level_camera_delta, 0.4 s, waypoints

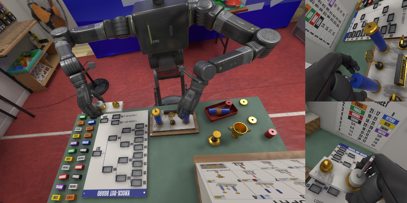R -347 526 383, 30 95 0, 0 0 -100, 50, tips 15 14 124, 20 79 125, 4 79 126, -14 79 122, -29 78 109. L 54 628 381, 2 100 -1, 71 -1 71, 50, tips 15 -14 124, 24 -79 125, 6 -79 125, -10 -41 63, -22 -40 56. Base. Camera 1641, -15 80 59, 98 18 0

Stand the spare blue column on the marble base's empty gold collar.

R500498500500500500485t502543486i500478495m501488498r500494499l500497500 L500497500500500500502t500502500i500497500m500498500r500501503l501500503
